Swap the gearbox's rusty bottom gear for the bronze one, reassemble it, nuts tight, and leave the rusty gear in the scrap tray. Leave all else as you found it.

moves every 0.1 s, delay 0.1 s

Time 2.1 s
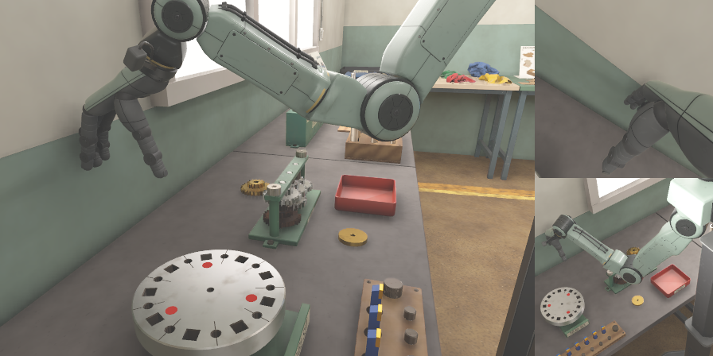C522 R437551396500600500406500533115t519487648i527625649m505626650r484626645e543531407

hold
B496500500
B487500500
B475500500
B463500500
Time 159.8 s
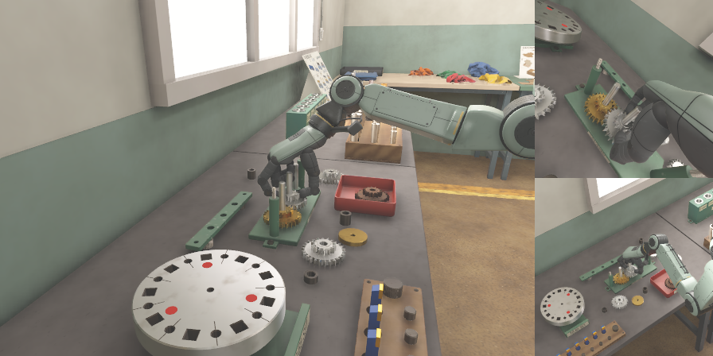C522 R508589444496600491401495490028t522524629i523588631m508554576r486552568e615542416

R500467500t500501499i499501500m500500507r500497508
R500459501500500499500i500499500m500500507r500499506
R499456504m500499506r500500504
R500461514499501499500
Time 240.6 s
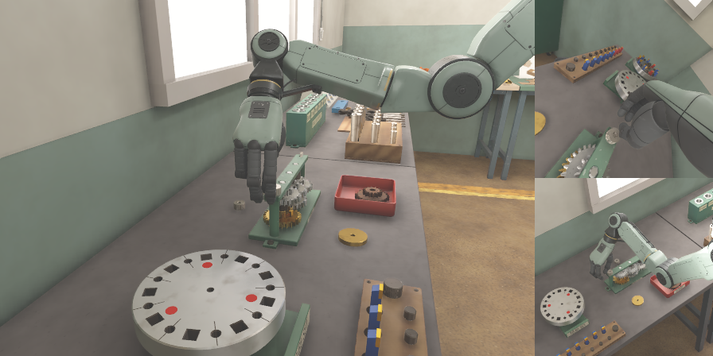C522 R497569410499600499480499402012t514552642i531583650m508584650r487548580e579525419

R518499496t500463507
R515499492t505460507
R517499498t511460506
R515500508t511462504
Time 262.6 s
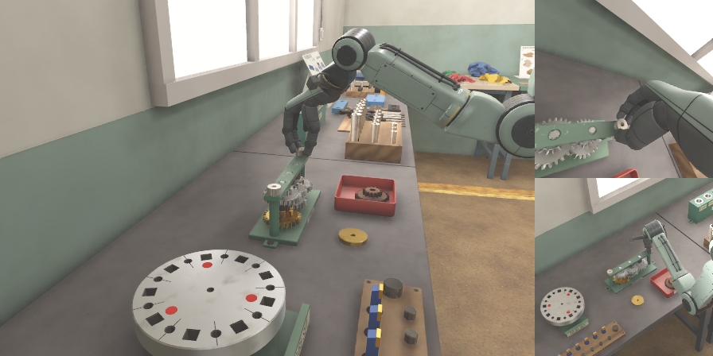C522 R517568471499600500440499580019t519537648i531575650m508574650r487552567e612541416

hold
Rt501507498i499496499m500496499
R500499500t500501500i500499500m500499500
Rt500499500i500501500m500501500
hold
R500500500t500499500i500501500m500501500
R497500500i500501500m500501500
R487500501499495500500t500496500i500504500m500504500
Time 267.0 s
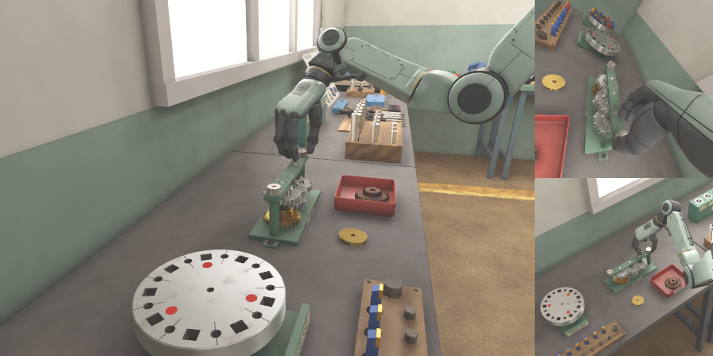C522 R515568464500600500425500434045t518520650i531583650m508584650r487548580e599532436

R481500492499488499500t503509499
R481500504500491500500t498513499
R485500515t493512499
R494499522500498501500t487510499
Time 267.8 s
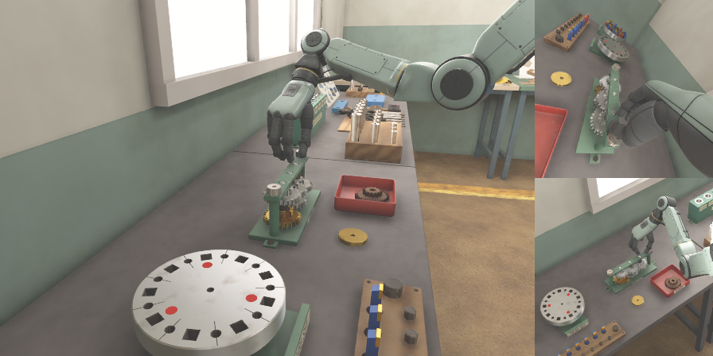C522 R512569466501600498436499423017t536548643i531583650m508584650r487548580e592526441

R513498498t475475505
R506498492t473471504i500501500
R500498490t478468503
R503498494t482468501
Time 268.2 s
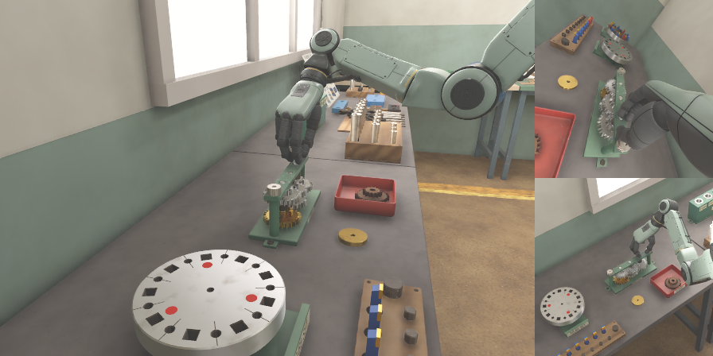C522 R516569462500600499436499423023t516542646i531583650m508584650r487548580e597530438

R509498503t487471500
R511499516t491472500
R509499527t494475501
R498500527t500490501
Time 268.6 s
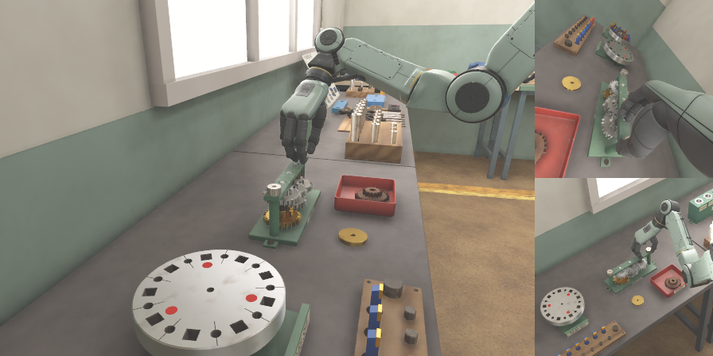C522 R519568464500600500436500423051t505514647i531584650m508584650r487548580e599531437

R489500519t512513502
R490499509t514519501
Rt511517500
hold
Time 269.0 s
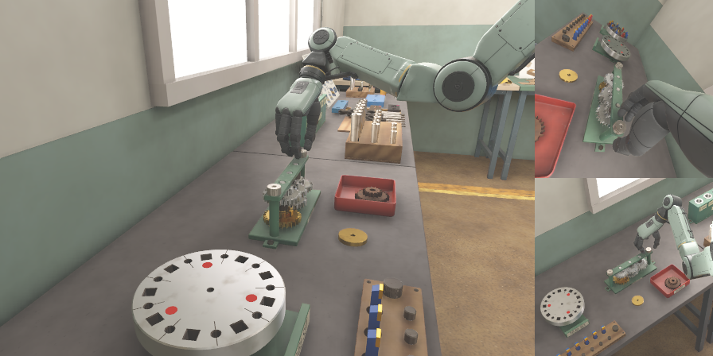C522 R516568471500600499436500423042t516523649i531584650m508584650r487548580e595527442

hold
hold
R500501500
R501501501
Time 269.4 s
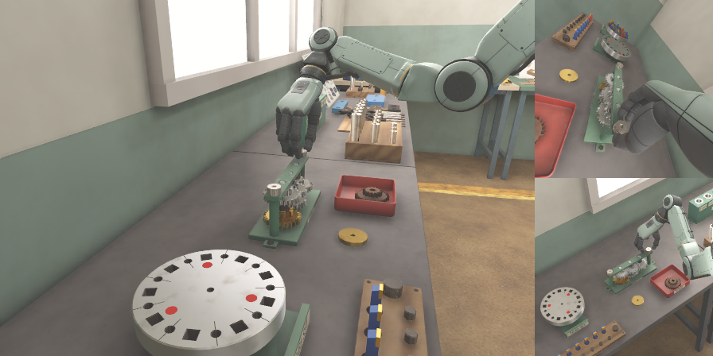C522 R516568471500600500436500423037t519528649i531584650m508584650r487548580e595527442

R501501501
hold
hold
R499501500t500501500i500498500m500498500
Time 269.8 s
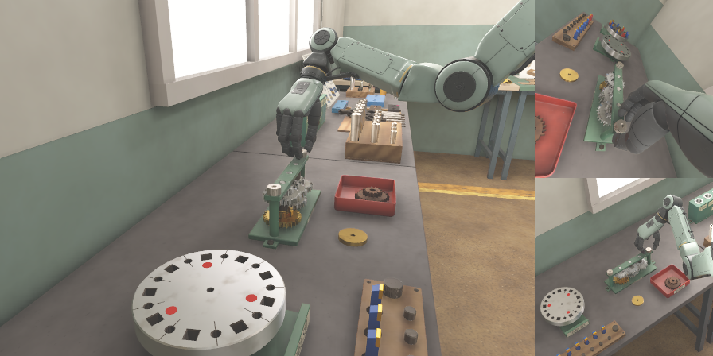C522 R517568471500600500436500423036t519528649i531584650m508584650r487548580e595527442

Rt500504500i500495500m500495500
R500501500i500495500m500495500
Rt500505500i500494500m500495500
Rt500504500i500494500m500495500
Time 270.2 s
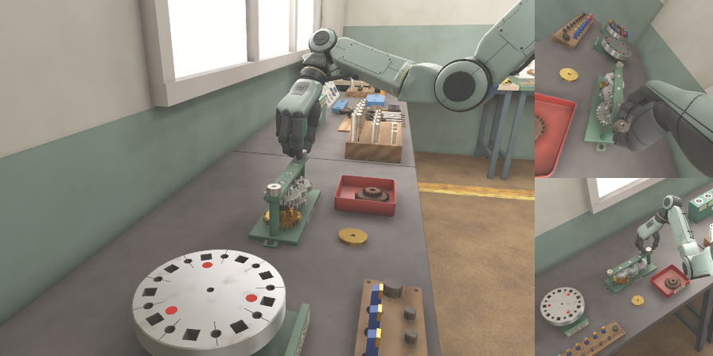C522 R516569471500600500436500423028t519532649i531579650m508579650r487548580e595527442

Rt500504500i500494500m500495500
Rt500504500i500494500m500494500
Rt500501499i500498499m500499499
Rt501515496i499493498m500494497r500500498
Rt503529490i497487495m499488494r500500496
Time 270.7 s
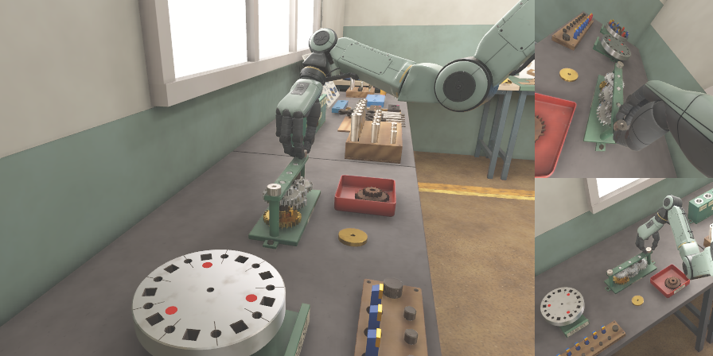C522 R516569471500600500436500423021t519534649i531574650m508575650r487548580e595527442

Rt504537485i497482493m499483492
Rr500500496
Rt504536485i497481493m499483492r500500497
Rr500500497
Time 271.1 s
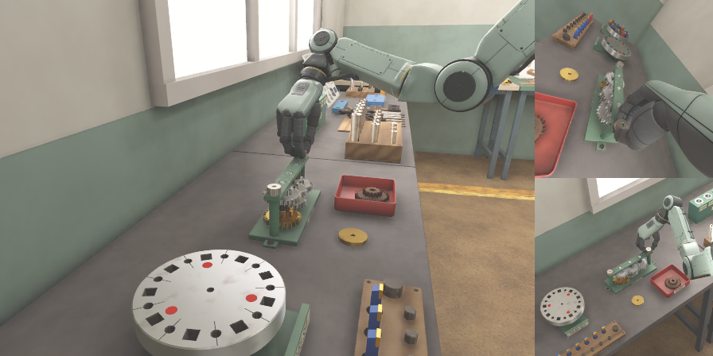C522 R517569471500600500436500423017t519537648i532573650m508573649r487548575e595527442

R499499500500506500500r500501497
R499499500500517500500
R499499500501524500500r500501497
R499499500501526500500
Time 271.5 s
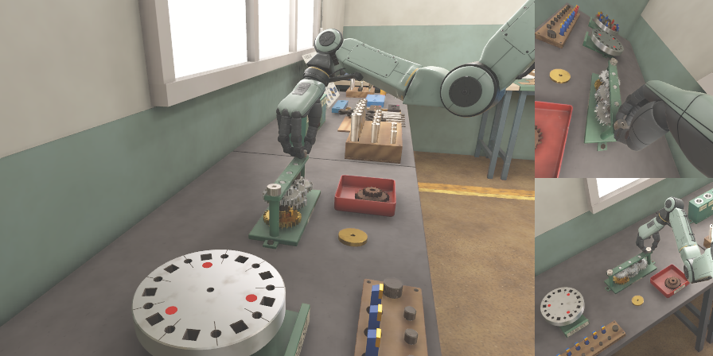C522 R517569471500600500424500435017t519537648i532572650m507573649r487549571e598529440

R499499500500526501500r500501497
R499499500500526501500
R499499500501526500500
R499499500501526500500t506536485r500502499
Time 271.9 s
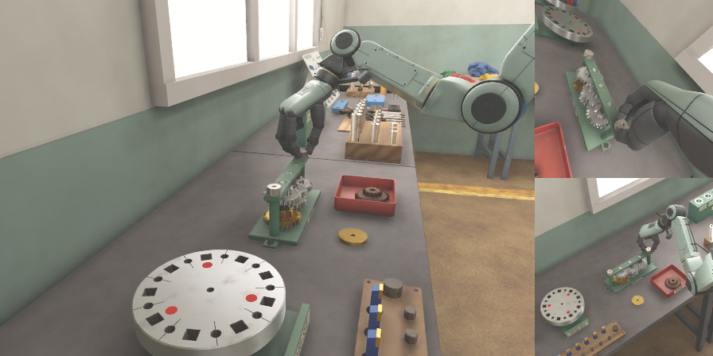C522 R517569471500600500405500469016t518537648i532572650m507573649r487550568e606535433

R499499501500526500500
R499499501500526500500
R499499501501526500500
R499499501501526500500
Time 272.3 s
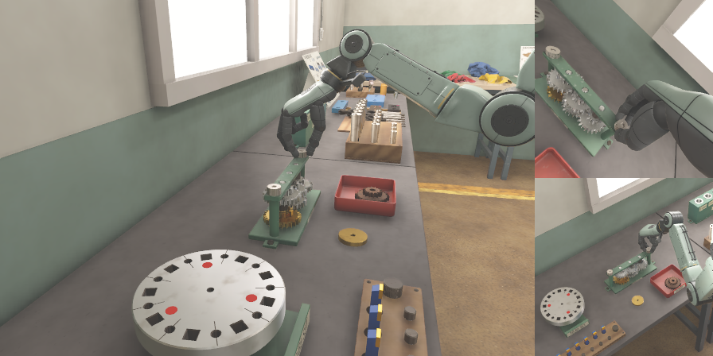C522 R517569471500600499400500509016t518537648i532572650m507573649r487552567e611539425

R499499501501526500500
R499499501501526500500
R500499501500520500500
R500499502500509500500t509536485
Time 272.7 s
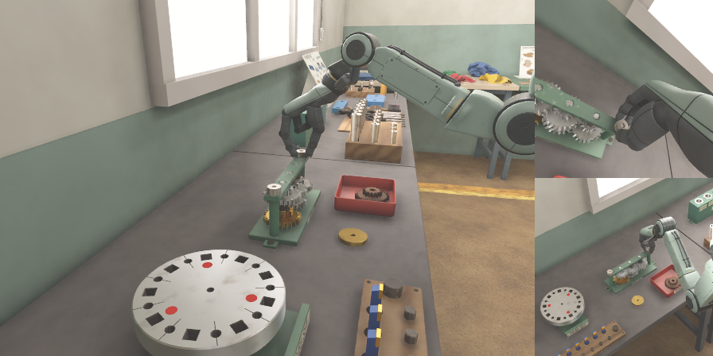C522 R516569471500600500411500546016t515537648i532571650m507574649r487552567e614541419

hold
Rt512536485m499482492
hold
R500499502501506500500
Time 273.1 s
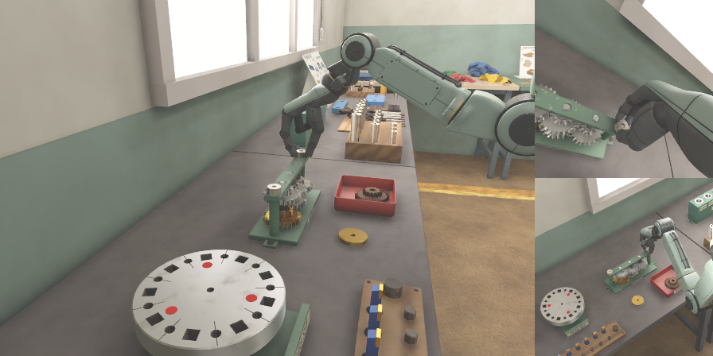C522 R516569471500600500413500549016t515537648i532570649m507574650r487552567e614542418

R500499502501516500500
R500499502500523500500t513536485
R501499502500526499500
R501499502500522499500t516536485
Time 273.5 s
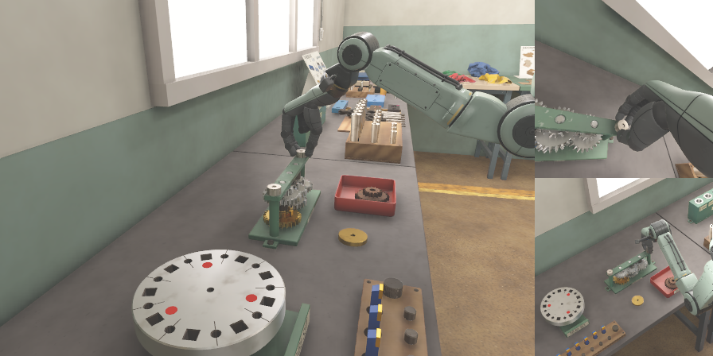C522 R516569471499600500428500569015t513538648i532570649m507574650r487552567e614542417

R501499502500515499500
R501499502500511499500
R501499502500510500500t518536485i495484493m500481491
R501499502500510500500
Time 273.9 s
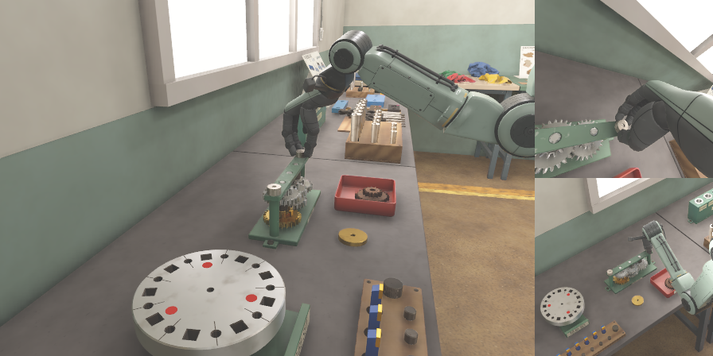C522 R516569471500600500444500583014t512538647i532569649m507574650r487552567e611541416

R501499502500509499500t520536485
R501500500500499500500
Rt522536484
hold
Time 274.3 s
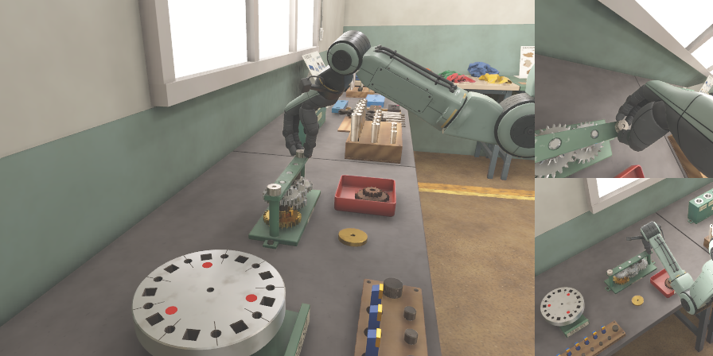C522 R516569471499600500447499585015t512538647i531570649m507574650r487552567e611541415

hold
hold
R500499501t516529490i497486494m500485493
R500498501t508512497i499494498m500494497
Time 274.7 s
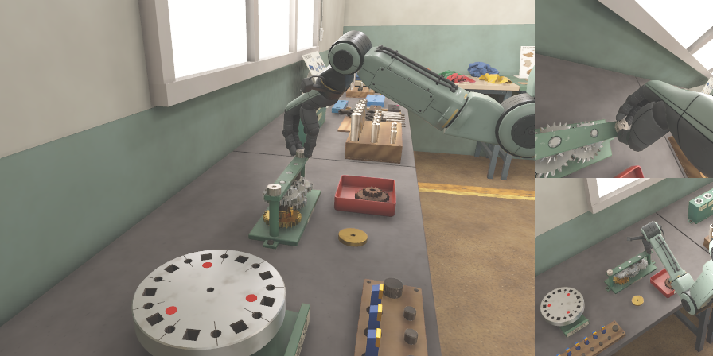C522 R516569471499600500447499585015t512538647i531570649m507574650r487552567e611541415

Rt500499500i500501500m500500501
Rm500501500
Rt501500500i499502500
R501498500t502500500m500501499
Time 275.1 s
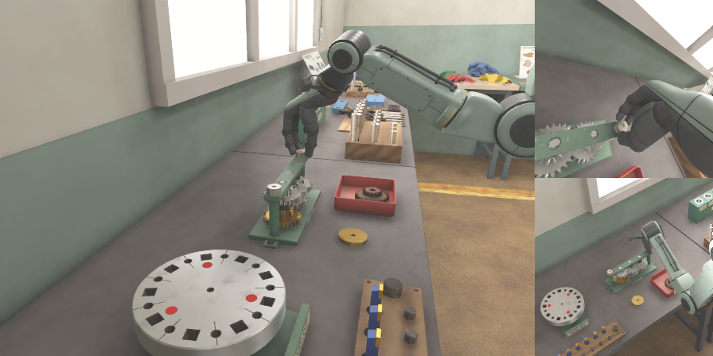C522 R516569471499600500447499585019t511536648i531572650m507576650r487552567e611541415

R501496500t502499500i500502500m500502500
R500492500t503495500i500507500m500506500r500499503
R500485500500500499500t506492501i499511500m501508500r500498506
R500477500t505494501m501505500r500499506
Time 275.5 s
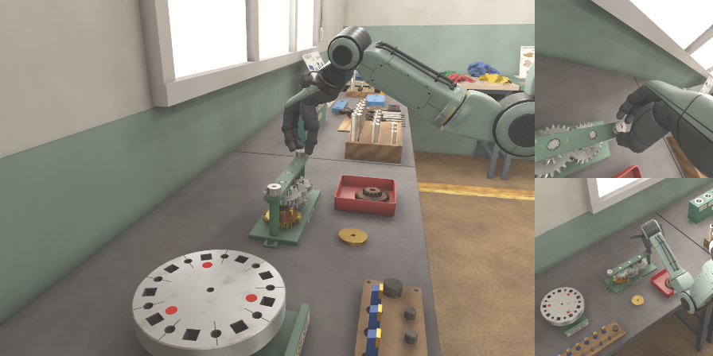C522 R516566471499600500448500585027t514533648i531577650m507580650r487551569e610541416

R500470500t504498501i500504500r500499507
R500468499500500499500r500499506
R500473500r500498505
R500481500
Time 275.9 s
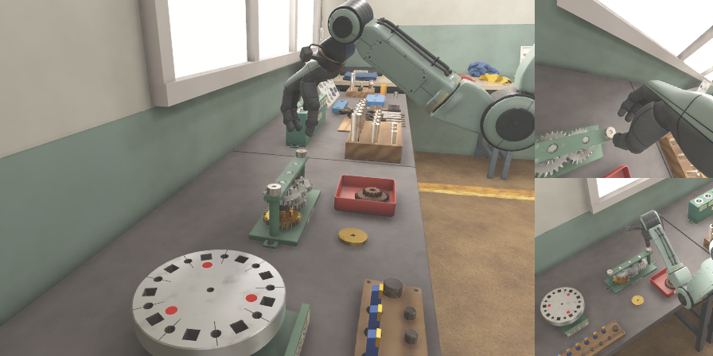C522 R516553471500600500448500585036t518529649i531584650m508583650r487550578e605539417

R500490500t501500500
hold
hold
hold
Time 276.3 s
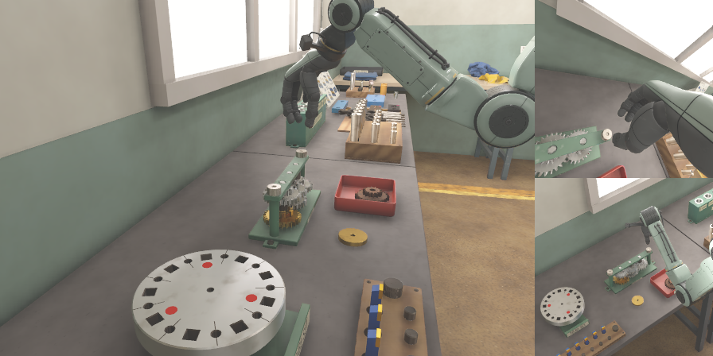C522 R516550471500600500448500585036t519529649i531583650m508583650r487548579e603538419

hold
hold
hold
hold
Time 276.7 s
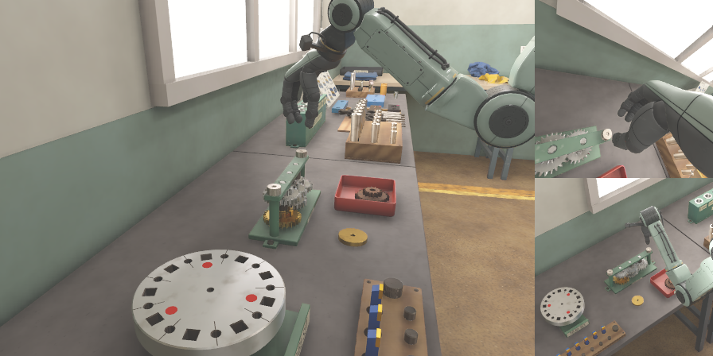C522 R516550471500600500448500585036t519529649i531583650m508583650r487548579e603538419

hold
hold
hold
hold
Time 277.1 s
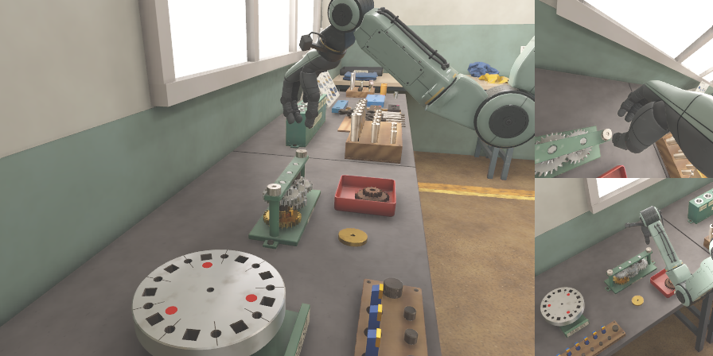C522 R516550471500600500448500585036t519529649i531583650m508583650r487548579e603538419

done
